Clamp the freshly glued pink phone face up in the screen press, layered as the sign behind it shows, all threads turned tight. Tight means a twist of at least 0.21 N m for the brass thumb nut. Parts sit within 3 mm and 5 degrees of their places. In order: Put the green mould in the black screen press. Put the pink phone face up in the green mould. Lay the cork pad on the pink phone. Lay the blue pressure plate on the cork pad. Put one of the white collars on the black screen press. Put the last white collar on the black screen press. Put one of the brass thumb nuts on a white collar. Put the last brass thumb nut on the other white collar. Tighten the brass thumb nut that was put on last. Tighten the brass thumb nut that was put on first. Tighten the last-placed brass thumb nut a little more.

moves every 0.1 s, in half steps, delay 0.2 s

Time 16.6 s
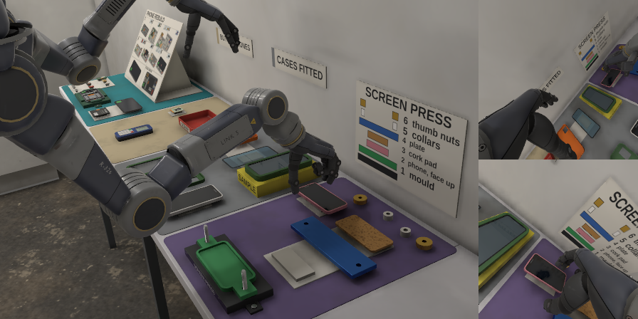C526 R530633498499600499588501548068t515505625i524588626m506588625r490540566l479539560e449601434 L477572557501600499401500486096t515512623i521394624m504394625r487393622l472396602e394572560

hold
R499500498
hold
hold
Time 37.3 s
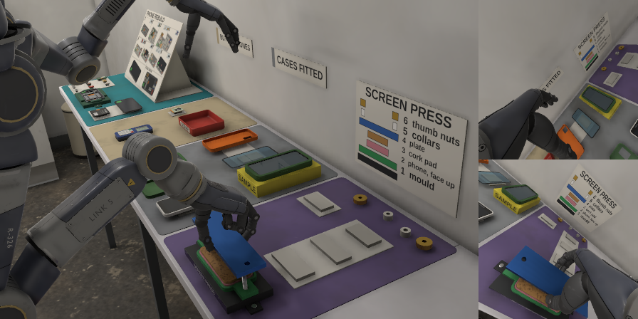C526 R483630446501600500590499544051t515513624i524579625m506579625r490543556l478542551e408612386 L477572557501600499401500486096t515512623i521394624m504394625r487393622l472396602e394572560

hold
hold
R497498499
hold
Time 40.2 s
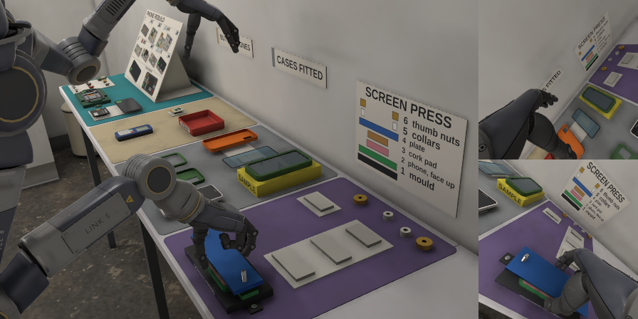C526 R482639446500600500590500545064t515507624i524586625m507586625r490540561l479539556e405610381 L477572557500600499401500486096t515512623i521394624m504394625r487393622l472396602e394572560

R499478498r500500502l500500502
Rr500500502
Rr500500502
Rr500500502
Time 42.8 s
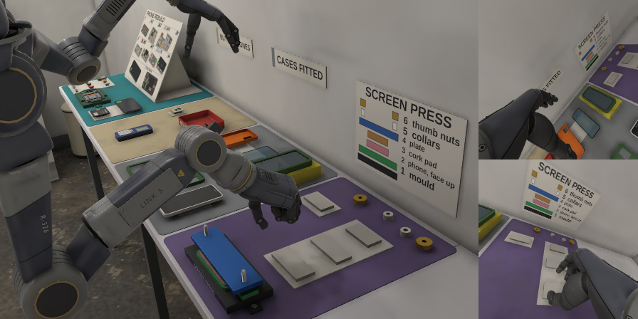C526 R510629457504597522599493511025t515519625i515574625m506543574r490540566l479539559e422615403 L477572557500600499401500486096t515512623i521394624m504394625r487393622l472396602e394572560

R582512529520530498500t500500501i500502500m500500501r500500501e540488553
R582512529520532496500t500500501
R581514531520532496500t500499500
R582514529520532498500
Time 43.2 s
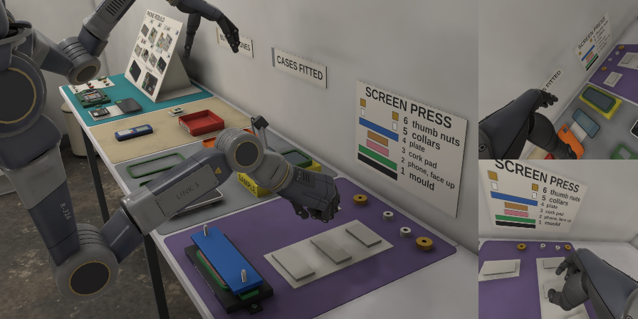C526 R530632464512593535599492486018t515523624i515569625m506543574r490540566l479539559e431613414 L477572557500600499401500486096t515512623i521394624m504394625r487393622l472396602e394572560

R582512529520530498500
R579512530520530498500
R575512527520530498500
R559508521516524497500
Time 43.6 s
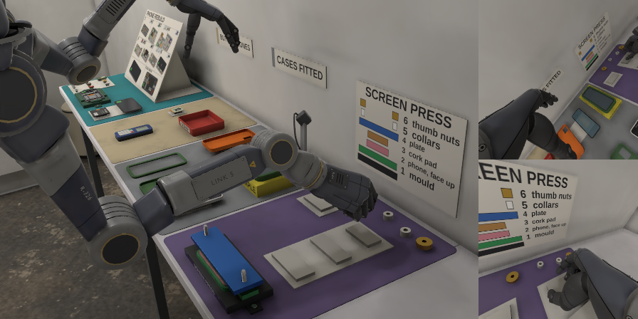C526 R549634471523586545593495462020t515522624i515572625m506543575r490540566l479539559e442608425 L477572557501600499401500486096t515512623i521394624m504394625r487393622l472396602e394572560

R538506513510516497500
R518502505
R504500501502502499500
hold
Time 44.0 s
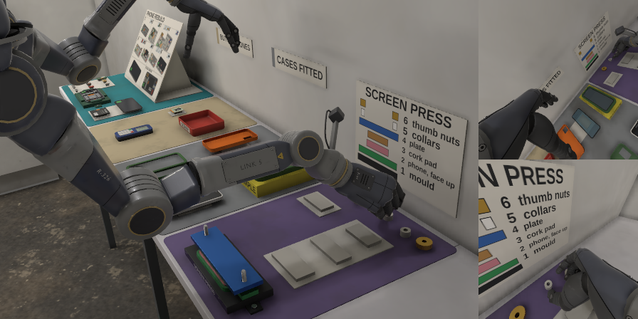C526 R563636477532580550584500446021t515522624i515572625m506543575r490540566l479539559e451601433 L477572557500600499401500486096t515512623i521394624m504394625r487393622l472396602e394572560

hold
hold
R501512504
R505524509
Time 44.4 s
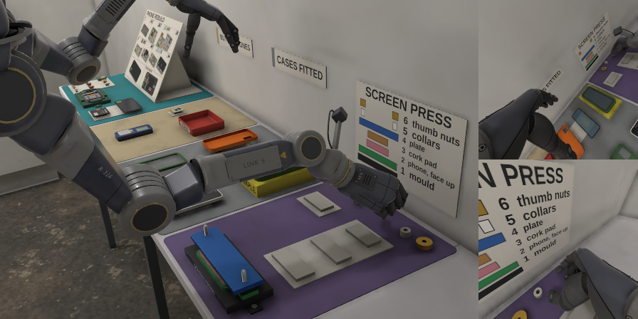C526 R563637477533580550584500445021t515522624i515572625m506543575r490540566l479539559e452600433 L477572557501600499401500486096t515512623i521394624m504394625r487393622l472396602e393572560

R507532510
R507536510
R504530505
R500522500
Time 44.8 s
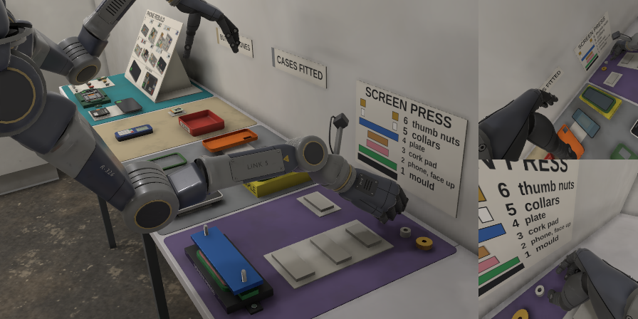C526 R565641479533580550584500446021t515522624i515572625m506543575r490540566l479539559e454599434 L477572557500600499401500486096t515512623i521394624m504394625r487393622l472396602e394572560

R500510500
hold
hold
Rt500504500i500497500
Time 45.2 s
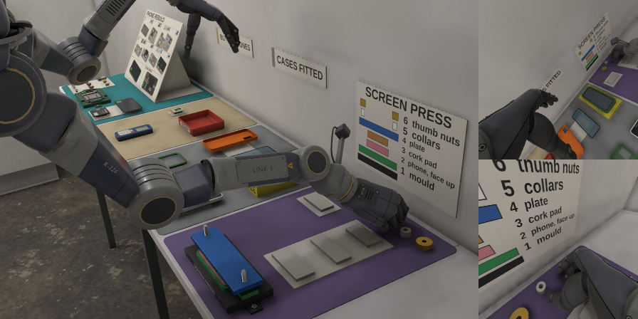C526 R566647480533580550584500445021t515522624i515572625m506543575r490540566l479539559e456598434 L477572557501600499401500486096t515512623i521394624m504394625r487393622l472396602e394572560

Rt500511500i500489500
Rt500511500
Rt499511500i500490500
Rt499503499i500497499m500500499r500500499
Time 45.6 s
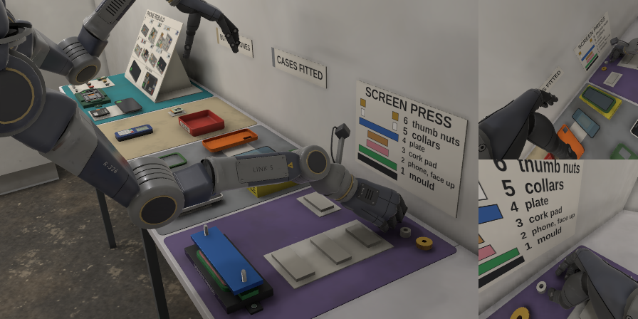C526 R565647481533580550584500446012t516527624i515565625m506543575r490540566l479539559e456598434 L477572557501600499401500486096t515512623i521394624m504394625r487393622l472396602e394572560

Rt499508498i501493498m500500497r500500497l500501498
Rt500511497i502490497l501500497
Rt500510497m500500497r500500497l501501497
Rm500500497r500500497l501501498
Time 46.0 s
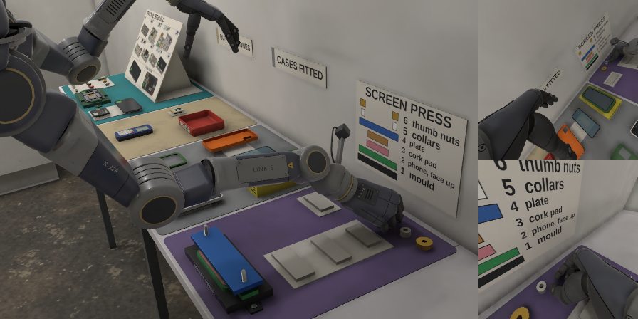C526 R565647481533580550584500445000t516536623i516556624m506543573r490540565l478539558e456598434 L477572557500600499401500486096t515512623i521394624m504394625r487393622l472396602e394572560

Rt500505499i500496499m500500497r500500497l500500498
Rt499496502i499505502m500500504r500500504l500499504
Rt499497501i499503501m500500504r500500504l500499504
Rt499496501i499505501m500500504r500500504
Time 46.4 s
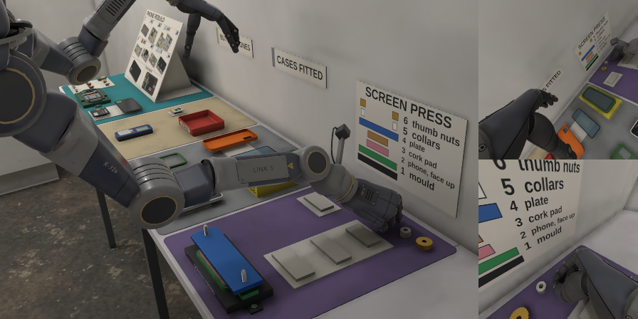C526 R566647481533580550584500445000t516540623i517552623m506543569r490540561l479540555e456598434 L477572557500600499401500486096t515512623i521394624m504394625r487393622l472396602e394572560

Rt500497501i500502501l500500501
Rt500497502
hold
Rt499497501
R497498499t499492501i499504500
R497490499t499482500i499512500
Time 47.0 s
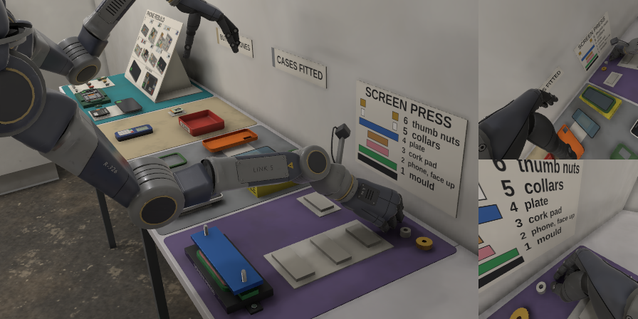C526 R566647480533580550584500445000t516538624i516557625m506543574r490540566l479539559e456598434 L477572557501600499401500486096t515512623i521394624m504394625r487393622l472396602e394572560

R497478499t499479499i499513500
R497472499504494499500t500490499
R496474499506486498500t500499500
R497478499507478496500t501504500
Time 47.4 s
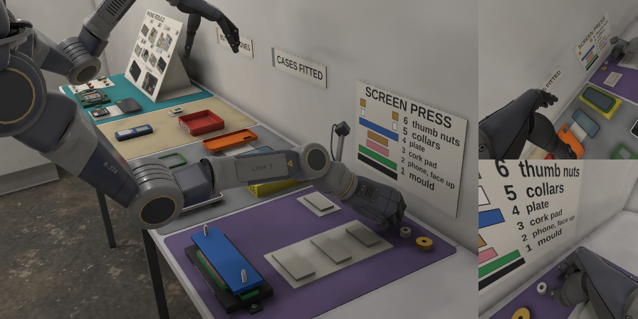C526 R565645481533580550584500445018t515522625i516567625m506543574r490540566l479539559e455598434 L477572557500600499401500486096t515512623i521394624m504394625r487393622l472396602e394572560

R498484501511472495500
R499486503513470494500
R496486501511472495500
R496488501510476497500
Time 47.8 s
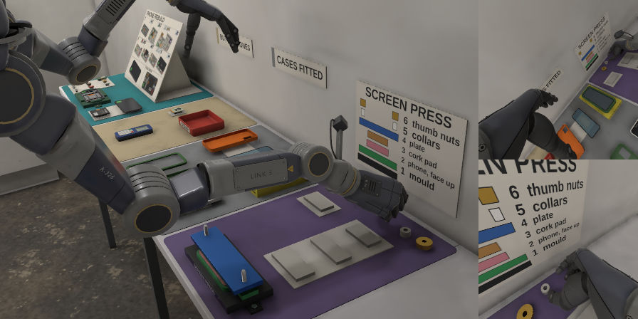C526 R565640482526576560591501459020t515522624i515571625m506543574r490540566l479539559e454600431 L477572557501600499401500486096t515512623i521394624m504394625r487393622l472396602e393572560

R496490501508482498500
hold
hold
hold
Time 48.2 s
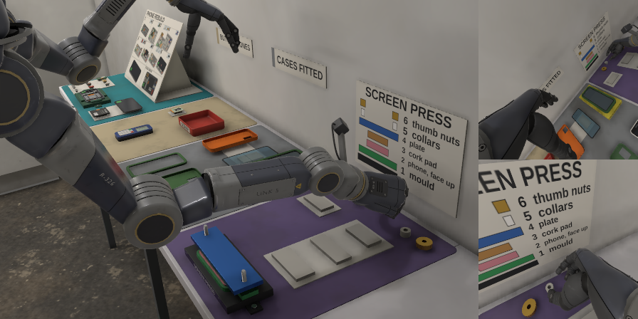C526 R564637483517571568597500476020t515522624i515571625m506543574r490540566l479539559e456602426 L477572557500600499401500486096t515512623i521394624m504394625r487393622l472396602e394572560

R500510508
R501522516
R502530520
R502532518
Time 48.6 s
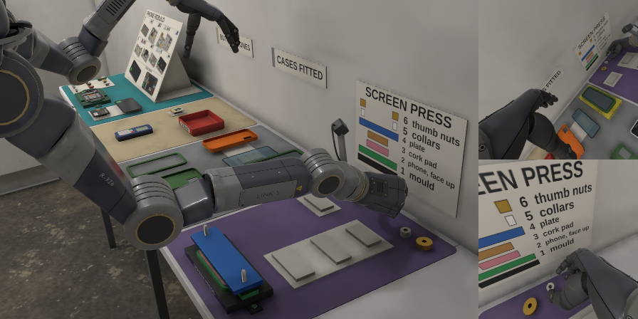C526 R564638484516571569597500477020t515522624i515571625m506543574r490540566l479539559e456601426 L477572557500600499401500486096t515512623i521394624m504394625r487393622l472396602e394572560

R500528513
R499520504
R499508498
R497502497
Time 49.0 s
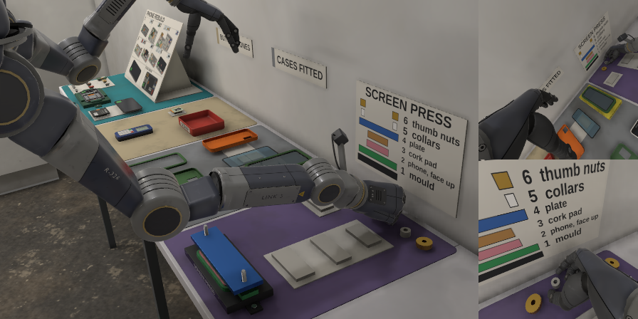C526 R565645488516571569597500477020t515522624i515571625m506543574r490540566l479539559e459599428 L477572557500600499401500486096t515512623i521394624m504394625r487393622l472396602e394572560

hold
Rt500507500i500492500
Rt500511500i501488500
Rt500511500i501488500
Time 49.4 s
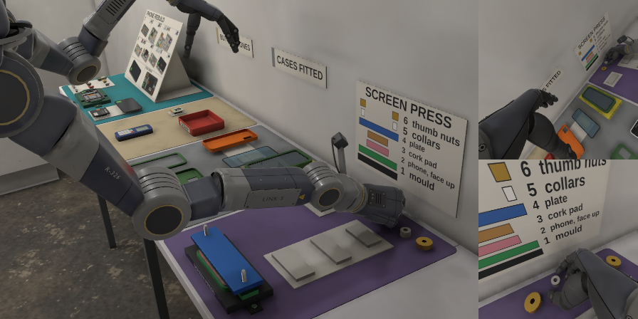C526 R565647488516571569597500477020t515522624i515571625m506543574r490540566l479539559e459599428 L477572557500600499401500486096t515512623i521394624m504394625r487393622l472396602e393572560

Rt499506500i500494500
Rt500501499i500496498
Rt500505498i501492497m500500498r500501498l500500499
Rt501510497i502489496m500500497r500500497l501500497
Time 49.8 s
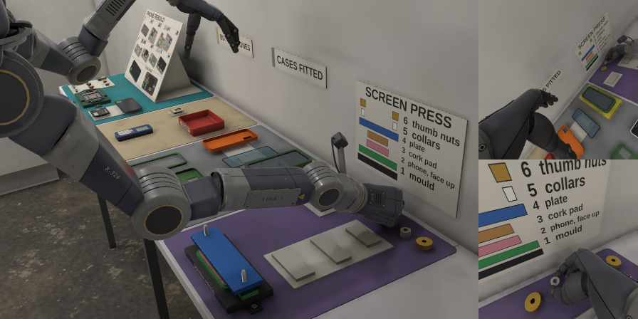C526 R565647488516571569597500477007t515530625i516562627m506543574r490540566l479539559e459599428 L477572557500600499401500486096t515512623i521394624m504394625r487393622l472396602e394572560

Rt501511497m500500497r500500497
Rt501513497i502489497m500500497r500500497l501501497
R499498498m500500497r500500497
Rt500511497m500500497r500500497l500500498
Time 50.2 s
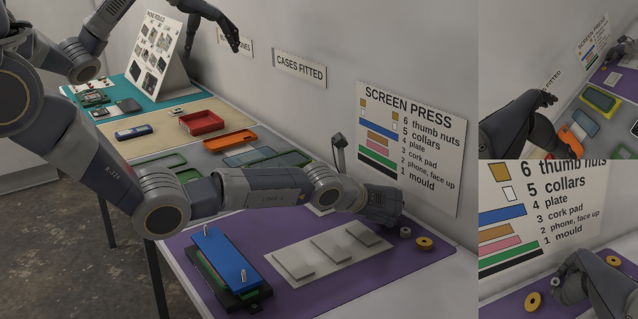C526 R565647488516571569597500477007t516530624i516560625m506543572r490540563l479539557e459599428 L477572557500600499401500486096t515512623i521394624m504394625r487393622l472396602e394572560

Rm500500497r500500497l500500498
hold
R497492497t501511497m500500497r500501497l500501498
R494480495
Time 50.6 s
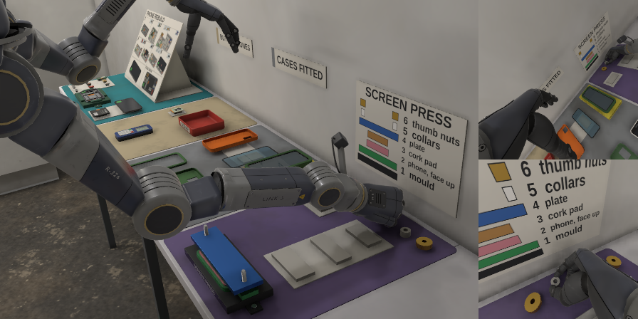C526 R565647488516571569597500477006t515531624i516560626m506544568r491540560l479540554e459599428 L477572557500600499401500486096t515512623i521394624m504394625r487393622l472396602e394572560

R486468488500498500500m500500497l500501498
R468462472500494500500m500501498r499501499
R448468455500492500500
R434476443500490500500
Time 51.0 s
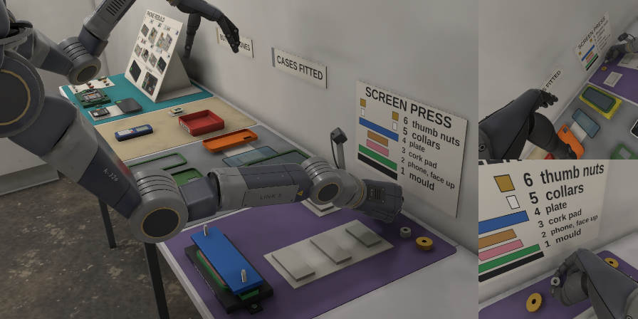C526 R564643487516571569597500477006t515531624i516560626m507544565r491541557l479541552e457601427 L477572557500600499401500486096t515512623i521394624m504394625r487393622l472396602e394572560

R428482437500488500500t502511497m500501499r500501499l500501500
R427484435502486499500
R425486435502486499500
R425486435500488500500
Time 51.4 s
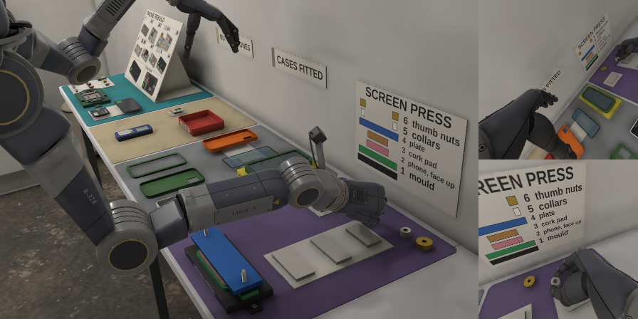C526 R550637476511571569599500484007t515531624i516560626m507545563r490542556l478541551e444609418 L477572557500600499401500486096t515512623i521394624m504394625r487393622l472396602e394572560

R427486435501488502500
R427486435501486502500
R425486435500486500500
R427486435502488499500
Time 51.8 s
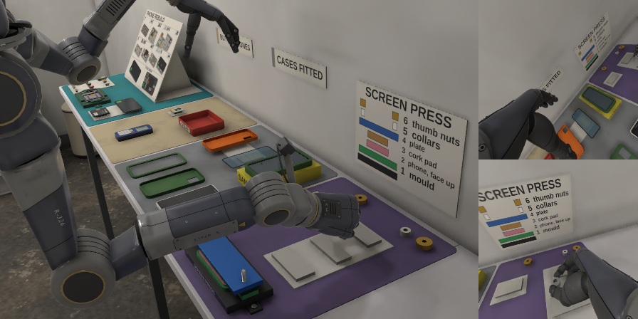C526 R533634462505571570600500493007t515531624i516560626m507546563r490542556l478542551e430614407 L477572557500600499401500486096t515512623i521394624m504394625r487393622l472396602e394572560

R427486435502488499500
R427486435500488500500
R427488435501488502500
R427490433501486502500
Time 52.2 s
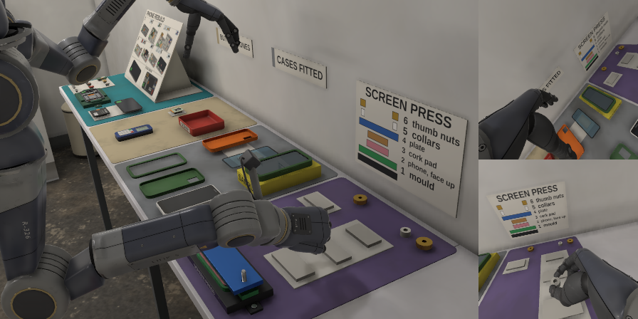C526 R517631448499571571600499503007t515531624i516560626m507546563r490542556l478542551e416614400 L477572557500600499401500486096t515512623i521394624m504394625r487393622l472396602e394572560

R427494435500490500500
R431500440
R445504450501498502500
R462504466t503511497r500501500
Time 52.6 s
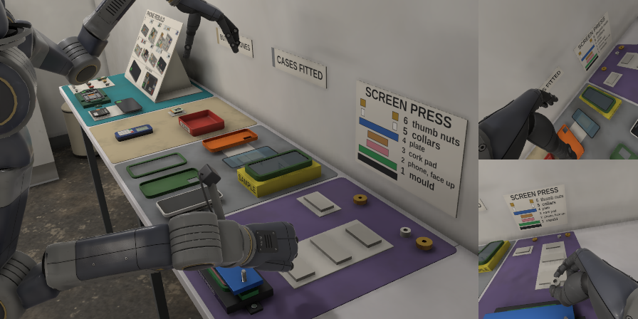C526 R500629434492571570599500511007t515531624i516560626m507546563r490542556l478542551e403612397 L477572557500600499401500486096t515512623i521394624m504394625r487393622l472396602e394572560

R479504481
R493504490
hold
hold
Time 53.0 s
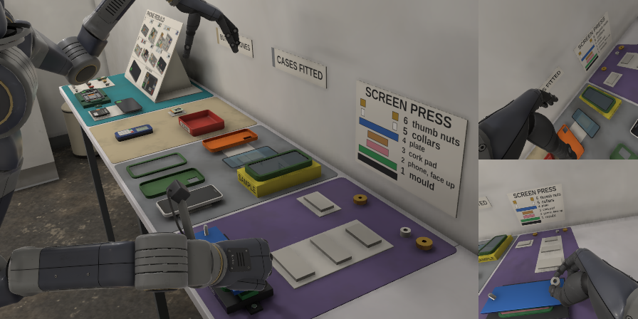C526 R491629426492571570599500512007t517531624i516560626m507546563r490543556l478542551e395609396 L477572557500600499401500486096t515512623i521394624m504394625r487393622l472396602e394572560

hold
hold
R498506501
R498514501
R498522501
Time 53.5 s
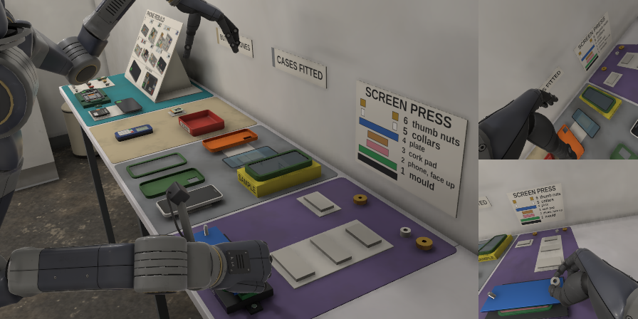C526 R491630426491571570599500512007t517531624i516560626m507546563r490543556l478542551e395609396 L477572557500600499401500486096t515512623i521394624m504394625r487393622l472396602e394572560

R499526498
R499524498
R497518499
R497510499
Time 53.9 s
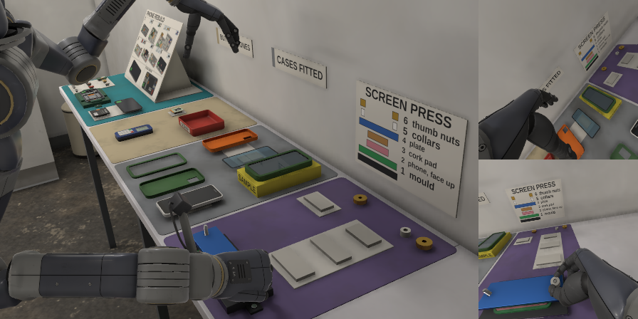C526 R491635426491571570599501512007t517531624i516560626m507546563r490543556l478542551e394609396 L477572557500600499401500486096t515512623i521394624m504394625r487393622l472396602e394572560

hold
hold
Rt500505498i500494498
Rt500499500i500499500
Rt500499500i500502500
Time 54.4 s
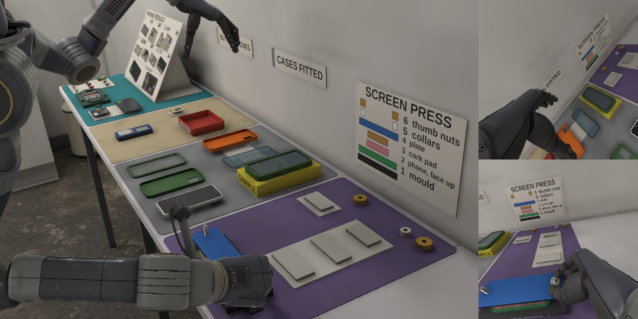C526 R491637426491571570599500512007t517531624i517560626m507546563r490543556l478542551e394609396 L477572557501600499401500486096t515512623i521394624m504394625r487393622l472396602e394572560

Rt500498500i500503500
Rt500497500i499504500
Rt499493500i499510500m500500502r500499502l500499501
Rt499493500i499510500m500498506r500500504l501498505
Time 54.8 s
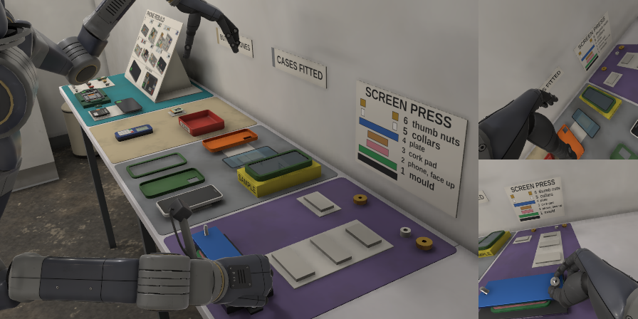C526 R491637426491571570599500512010t517528624i517562626m507546563r490543556l478542551e394609396 L477572557500600499401500486096t515512623i521394624m504394625r487393622l472396602e394572560

Rt498493500i498510500m500500506r500499504l500499503
Ri498507500m500500506l501498503
Rt498497500m500500505r500497504l501498503
R499494498t499504500i500499500m500499505r500498505l501499504
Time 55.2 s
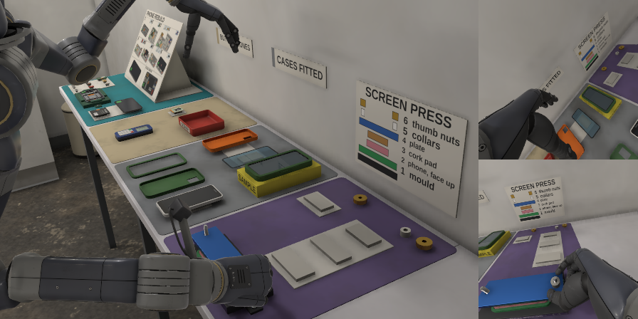C526 R491637426491571570599500512020t516522624i516570625m507544568r490542560l478540555e394609396 L477572557501600499401500486096t515512623i521394624m504394625r487393622l472396602e394572560

R499480498t500509499i501493499m500499502r500499503l500500502
R507466502500502500500t501513498i502488498m500500497r500501498l500501499
R519458507499504498500t500498500i500502500m500500501r500500501l500500501
R539462519497508499500i499506501
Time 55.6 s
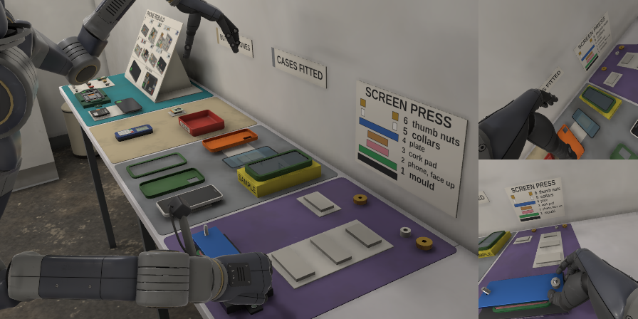C526 R491635426491571570599500512018t515524624i515570625m507544573r490540565l479539558e394609396 L477572557500600499401500486096t515512623i521394624m504394625r487393622l472396602e394572560

R566480532494516502500
R583496539492520502500
R590502541492520500500
R591504543492522500500
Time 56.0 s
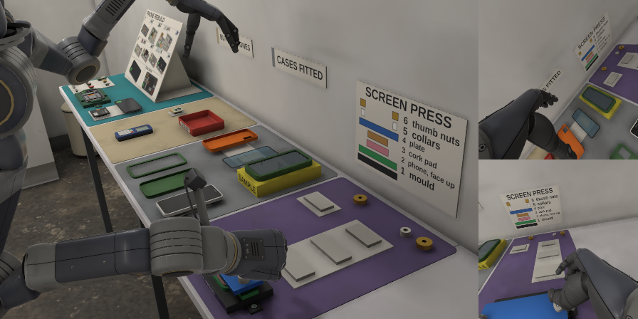C526 R501628431496573569600501505019t515523624i515571625m507544574r490540565l479539559e402612397 L477572557501600499401500486096t515512623i521394624m504394625r487393622l472396602e394572560

R589508543492522500500
R587510542492522500500
R587512542492522500500
R588512542492522500500
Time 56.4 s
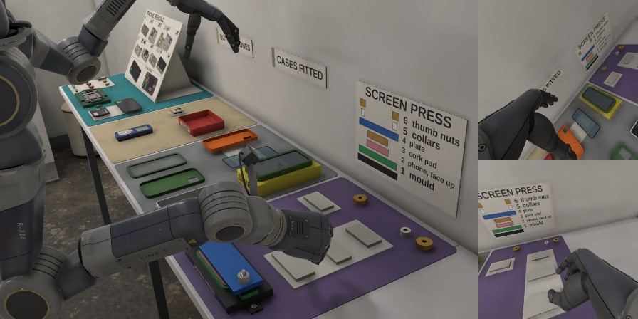C526 R521629440505577564599502489020t515522624i515571625m507544574r490540566l479539559e418614401 L478572557500600499401500486096t515512623i521394624m504394625r487393622l472396602e394572560

R588512542492522500500
R588512542492522500500
R589512543492522500500e574474556
R587512542492522500500
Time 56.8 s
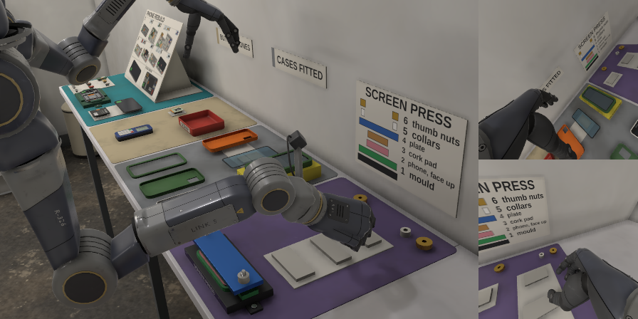C526 R542632450515580558596502473020t515522624i515571625m507544574r490540566l479539559e435613409 L477572557500600499401500486096t515512623i521394624m504394625r487393622l472396602e394572560

R581512539492520500500
R566510532494516500500
R544508520496512501500
R521506508498508501500
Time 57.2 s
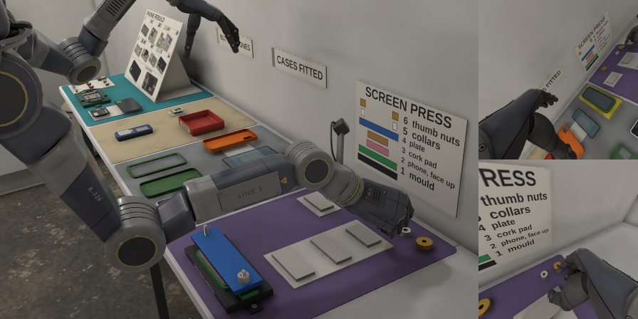C526 R562635459522584550591501458020t515522624i515571625m507544574r490540566l479539559e451606421 L477572557500600499401500486096t515512623i521394624m504394625r487393622l472396602e394572561

R507502502
R499500498
hold
hold
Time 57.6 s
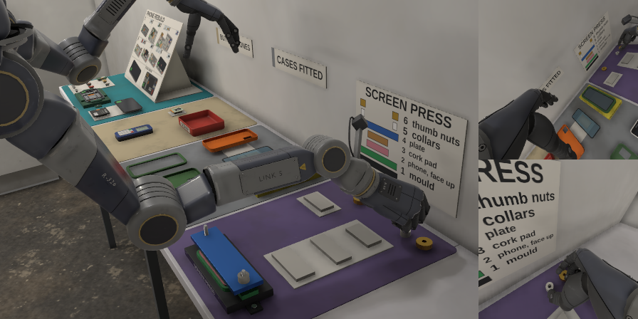C526 R569636462525585547588500453020t515522624i515571625m507544574r490540566l479539559e457601425 L477572557500600499401500486096t515512623i521394624m504394625r487393622l472396602e394572561

hold
hold
R501512502494496502500
R504526507489490505500
R507532510487488506500
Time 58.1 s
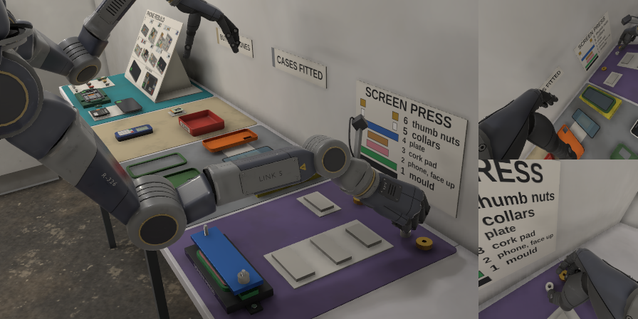C526 R569636462525585546588500453020t515522624i515571625m507544574r490540566l479539559e457601425 L477572557500600499401500486096t515512623i521394624m504394625r487393622l472396602e394572560

R507534510489490505500
R504530507494494502500
R501522502498498501500
R497510499
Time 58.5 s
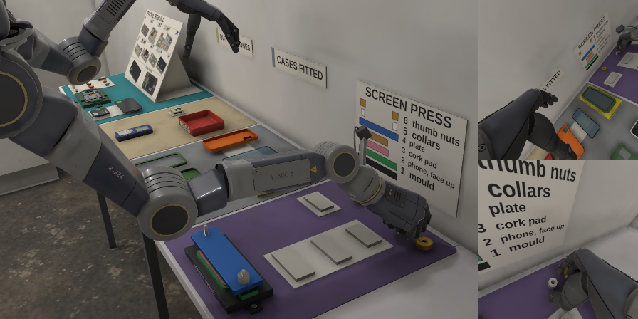C526 R570644465517590540592500460020t515522624i515571625m507544574r490540566l479539559e462598426 L477572557500600499401500486096t515512623i521394624m504394625r487393622l472396602e394572560

hold
hold
R497500499t500508500i500493500
Rt500512500i500489500
Rt500511500i501489500
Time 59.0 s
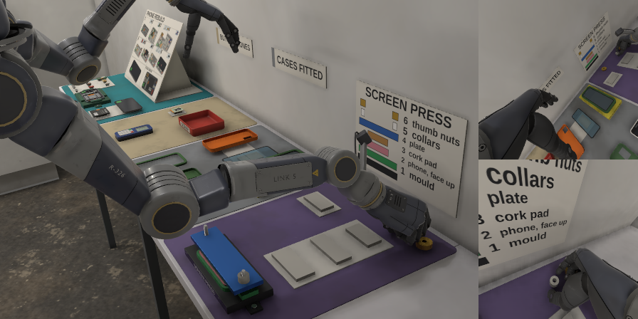C526 R570646465517590540592500460020t515522624i515571625m507544574r490540566l479539559e463597426 L477572557500600499401500486096t515512623i521394624m504394625r487393622l472396602e394572561

Rt500501500i500498500
Rt500504498i501496498m500500498r500501499l500501499
Rt500506498i501494498m500500497r500500497l501500497
Rm500500497l501500497
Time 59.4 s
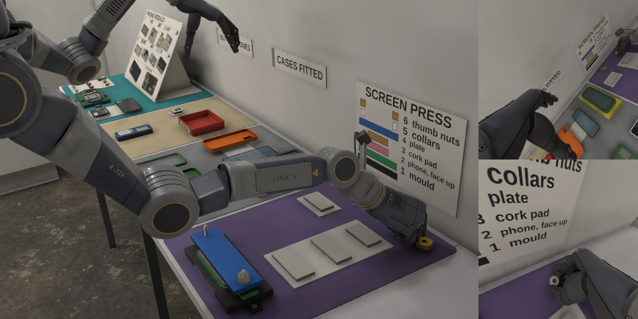C526 R570646465517590540592500461007t515531624i516562626m507544574r490540566l479539559e463597426 L477572557500600499401500486096t515512623i521394624m504394625r487393622l472396602e394572560

Rt500503499i500497499m500500497r500500497l501500497
Rm500500497r500500497
Rm500500497l500501498
Rt500504499m500500497r499501498
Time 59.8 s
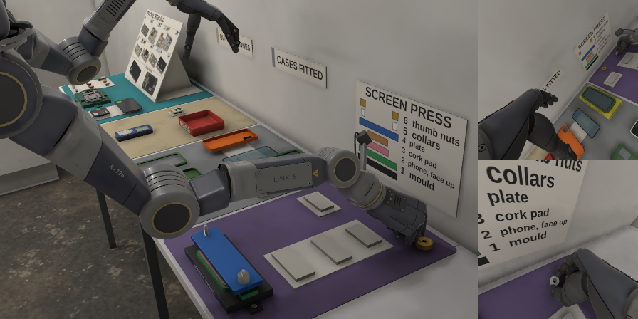C526 R570647465517590540592500460006t515531624i516561625m507544570r490540562l479539556e463597426 L477572557500600499401500486096t515512623i521394624m504394625r487393622l472396602e394572560

R497492499
R495478497
R480468498500496500500
R457464497500488500500
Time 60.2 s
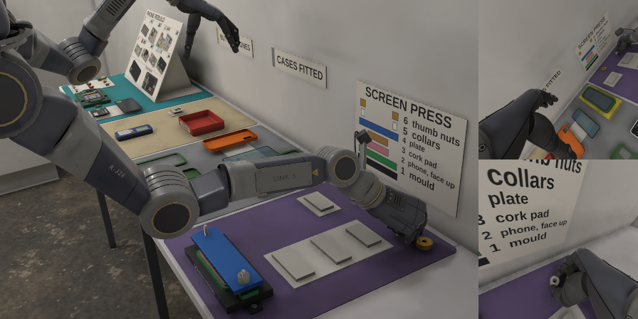C526 R570645465517590540592500460007t515531624i516561625m507544567r490541560l479540554e463598426 L477572557500600499401500486096t515512623i521394624m504394625r487393622l472396602e394572561

R434466496500480500500r500501500
R415476495500474500500t501505499i501495499r500501499l500501499
R405484496500472500500t501507499i501494499m500500498r500501498
R403486497502470499500t501508498i501493498l500501498
